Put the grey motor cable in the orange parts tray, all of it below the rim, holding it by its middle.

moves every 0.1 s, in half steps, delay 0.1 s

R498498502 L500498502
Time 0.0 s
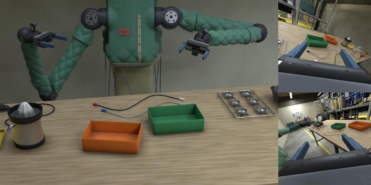C525 R397660761592507461460502408110e354768839 L563670732463507407408481535110e680681862

L498498502498504502500
L498500500493510503500
L499504496491518503500
L497508491489526504500
L496514489487532504500
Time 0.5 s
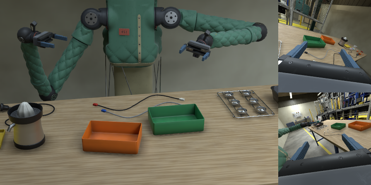C525 R397660761592507461460502408110e354768839 L563670731455502411412481544110e680680864

L498518486487536504460
R500498502 L498518486492534501460
L494516487496528499460
L494512487496524497460
L494514487499520496465
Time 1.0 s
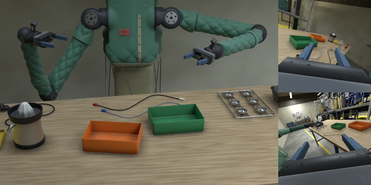C525 R397660761592507461460502408110e354768839 L562676726431495428429484569060e680683863

L494512489501514494500
L492508490503510494500
L491508492503508494500
L493506493503506494500
L493508493503506494500
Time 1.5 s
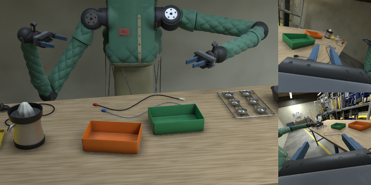C525 R397660761592507461460502408110e354768839 L560679722423499436436486576035e680677857

L491506492503506494500
L492508490503506494500e494502475
L492506490503506494500
L490510490505506493500
L484506487508504491500
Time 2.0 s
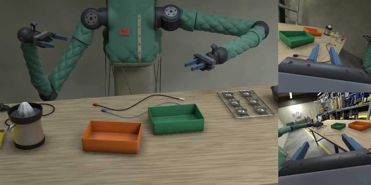C525 R397660761592507461460502408110e354768839 L558681719420505440440486579035e679675853

L481506482508502489500
L479506482508502489500e491486458
L479506482508502489500e489492458
L479506482508502489500
L475506479508500487500
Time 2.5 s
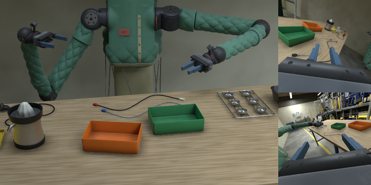C525 R397660761592507461460502408110e354768839 L553684714419516443441486579035e678670844

L464512475511498486500e482478440
L456512470511498482500e476480429
L453514467514496480500e471486424
L442516461516494476500
L429520455517490474500e451484394
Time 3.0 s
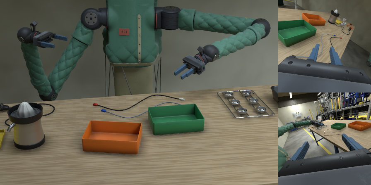C525 R397660761592507461460502408110e354768839 L543688706424534444438487577035e673665830

L419526449517486472500e439484382
L412532448517484472500
L411536450515482474500
L411540454513480474500
L422552460508480475500
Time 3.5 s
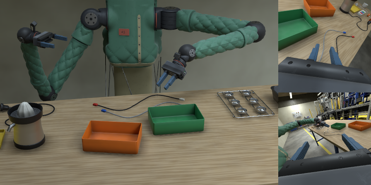C525 R397660761592507461460502408110e354768839 L522697692442558443426492567035e658660801

L435564466506480479500e420512411
Re501502494 L458564474502484486500e440520437
L476550484e460526463
L493532495e484518485
Le491512492
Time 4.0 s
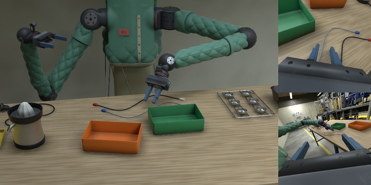C525 R396660761592507461460502408110e354768839 L509712684458567439418500557035e641664782

hold
hold
L502498500
hold
hold
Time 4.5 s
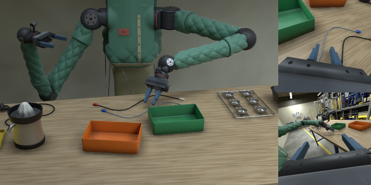C525 R397661761592507461460502408110e354768839 L509713684458567439418500557035e641665781

L504494503
hold
hold
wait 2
L500502500
L499504496
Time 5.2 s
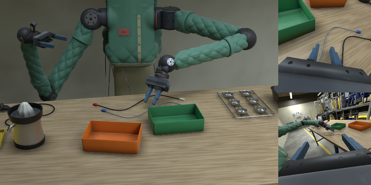C525 R397661761592507461460502408110e354768839 L509712684458567439418500557035e641664782

L499506496
L499506496
L499506496500502500500
L499504494
L499504494
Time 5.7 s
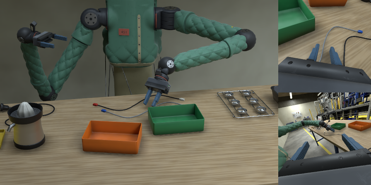C525 R397661761592507461460502408110e354768839 L509715682457567439418500558035e640666781

L499506496
L498508498
L500508498500502500500
L500506500
L500506500
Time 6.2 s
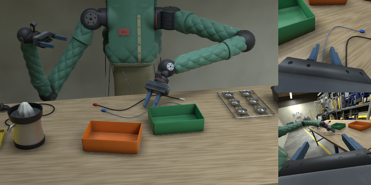C525 R397661761592507461460502408110e354768839 L508717681457567440419500558035e639667780

L500508500
L502508500
L502508502
L502498502
hold
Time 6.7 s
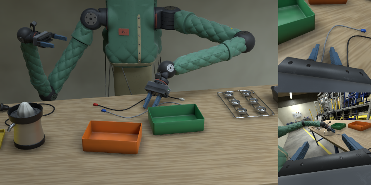C525 R397660761592507461460502408110e354768839 L508719681456567439419500558035e639668780

hold
hold
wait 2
L502496502500500500465
hold
hold
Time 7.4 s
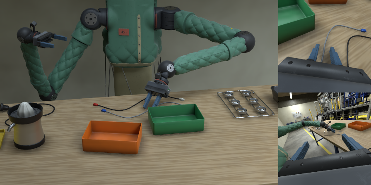C525 R397661761592507461460502408110e354768839 L508718681457567440419500558032e639668780

hold
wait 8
L500498502
L499498504
hold
hold
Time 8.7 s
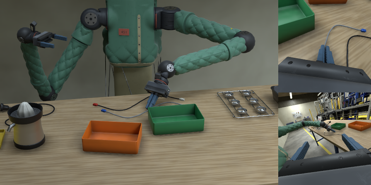C525 R397660761592507461460502408110e354768839 L508718681457567440419500558004e639668780

hold
L502478502
L502456502
L500434502e497472495
Re502498500 L500420502e495462495
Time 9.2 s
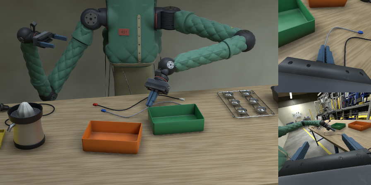C525 R397660761592507461460502408110e354768839 L508713681457567440419500558004e639666780

Re500500500 L500406502e495456495
Re498500498 L502396502e495454495
L502388502e494450497
L500386502e494454497
L498386500498502500500e489456494
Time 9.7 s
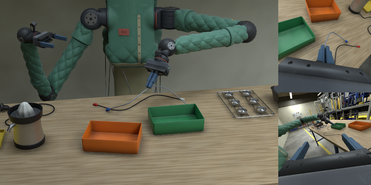C525 R397661761592507461460502408110e354768840 L508688681457567440419500558004e640654780

L493390495496506497500e485456491
L481394482493512495500e473460481
L467404470487520494500e458464470
L447426454483526491500
L433446442481530491500
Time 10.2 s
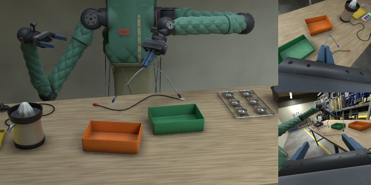C525 R397660761592507461460502408110e354768840 L502661676453565440426508567004e635642778

L428472437481530491500
L428490437479530490500
L432500437479530490500
L431502439479530490500
L429504439479530490500
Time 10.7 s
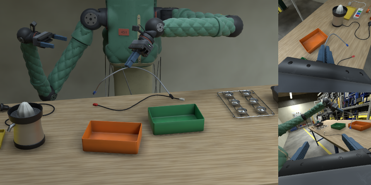C525 R397661761592507461460502408110e354768839 L483657659443560445449526582004e617641765

L429504439479530490500e411526452
L428504435479530490500e403530453
L428504435481530491500e392532453
L426504434481528491500
L431504439483524491500
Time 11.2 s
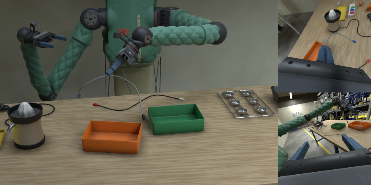C525 R397661761592507461460502408110e354768840 L465658643434558452474543586004e595647753

L440502447487518494500
L453502457490514496500
L468500472492508497500
L483498483
L493496493498500500500
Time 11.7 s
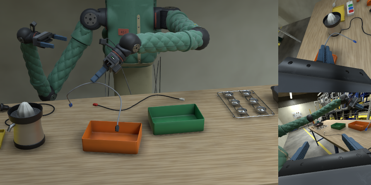C525 R397661761592507461460502408110e354768840 L450660629430557457491553584004e573651747

hold
L502496502
hold
hold
hold
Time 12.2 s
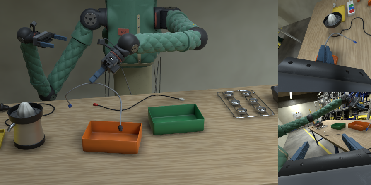C525 R397661761592507461460502408110e354768840 L449660628430557457491553584004e570651746

hold
L506494503
hold
hold
hold
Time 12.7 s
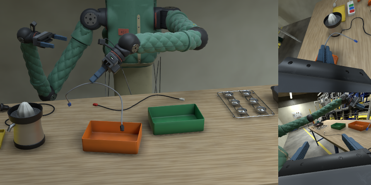C525 R397661761592507461460502408110e354768840 L450660628430557456491553584004e571651746

hold
L504496503
hold
hold
hold
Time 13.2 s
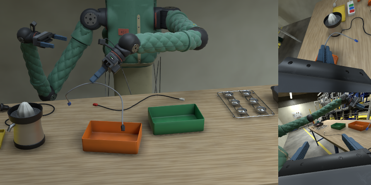C525 R397661761592507461460502408110e354768840 L450660628430557456491553584004e571651746

hold
hold
Le482494497
Le486478500
Le486474500
L504502503
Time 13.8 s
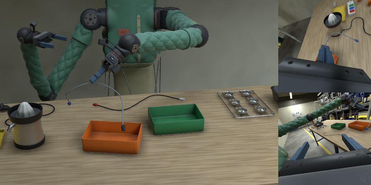C525 R397661761592507461460502408110e354768839 L450660628430557456491553584004e571648747

L508514501e488510498
L514532498500502502500e494528497
L521540496499502504500
L528544489499504506500
L534536481497504508500
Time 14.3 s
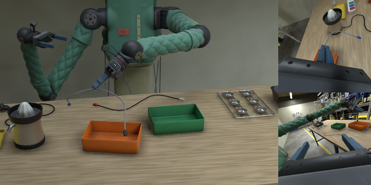C525 R397661761592507461460502408110e354767840 L453667627429556457491553584004e574649747

L537524474496506510500
L538506468496508511500
L541492461496510513500
L545482453495510515500
L550472448495508515500
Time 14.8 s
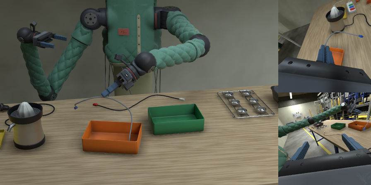C525 R397661761592507461460502408110e354767840 L461671619422548461492555583004e574661746

L554470446496506511500
L562470448497502508500
L568470449
L568478457498494500500
L563484464499492494500
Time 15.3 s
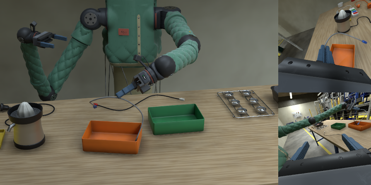C525 R397661761592507461460502408110e354767840 L478664603416540463491556582004e561660745

L564494469500490490500
L562500480503488484500
L563512491503484480500
L559518502502484474500
L551534513503486470500
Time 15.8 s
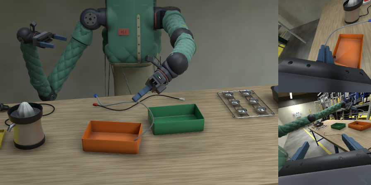C525 R396661761592507461460502408110e354767840 L494665594426550455489556582004e553651744

L532546528504488468500
L511552542505492470500e548502504
L493546552506496475500
L475530552507498485500
L455512547505500497500
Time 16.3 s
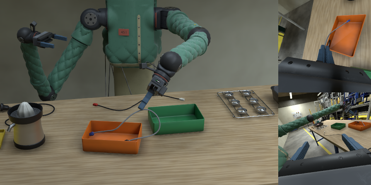C525 R397661761592507461460502408110e354768840 L498677601444568452496555583004e574651747

L444502539501502506500
L436494531500498512500
L437490524499492516500
L440492516501484516500
L446496509505478517500
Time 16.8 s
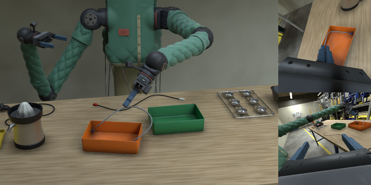C525 R397661761592507461460502408110e354768840 L483679610442566452491553584004e578651748

L453498504507474516500
L459502501508470514500
L468504498508470512500
L478504496508476510500
L486502498507482507500
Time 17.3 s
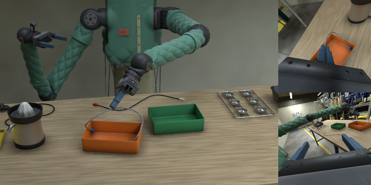C525 R397661761592507461460502408110e354768840 L471680610446562442464545582004e573648747

L492500499506488503500
hold
L502496502500498500500
hold
hold
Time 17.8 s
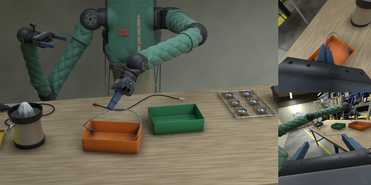C525 R397661761592507461460502408110e354768840 L468681609450562440455541580004e570646746

hold
hold
L501496504
hold
L501496504
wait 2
L499500504504498501500
L495506503506494503500
L489516502510488504500
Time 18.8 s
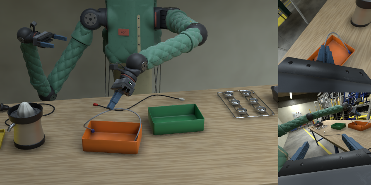C525 R397661761592507461460502408110e354768840 L468681609450563440455540580004e569646746

L489522502515484505500
L491526505519480507500
L498532502521474510500
L506534499520472512500
L511536498521472510500
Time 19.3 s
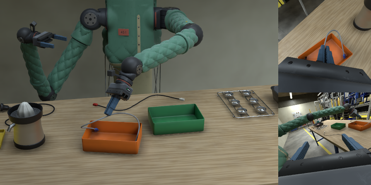C525 R397661761592507461460502408110e354768840 L466688609456568442440526576004e564646745

L513538496519472507500
L511540494517476505500
L505540495518480503500
L499540496516486499500
L495538495515488496500
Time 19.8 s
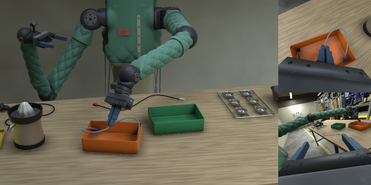C525 R397661761592507461460502408110e353768840 L468699607464576446423508563004e556650744

L492536497515488495500
L496530497513484494500
L500526500509480495500
L504520501509476497500
L506516501506474501500
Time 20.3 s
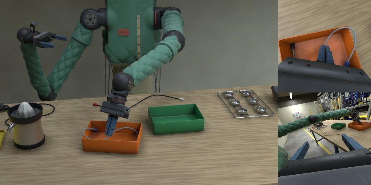C525 R397661761592507461460502408110e354768839 L466709605474583451415504553004e541654744

L508512501506468503500
L511512504504466503500
L513506506501466504500
L517504505499464504500
L517500505499462506500
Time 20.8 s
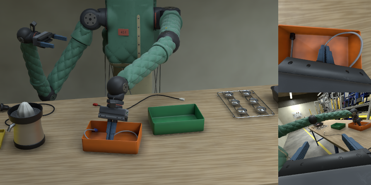C525 R396661761592507461460502408110e353768839 L468714604485585450404500527004e536655744

L515500507499462506500
L517498507497464506500
L515496507497466506500
L515494507495470503500
L515494507495472503500e463506504
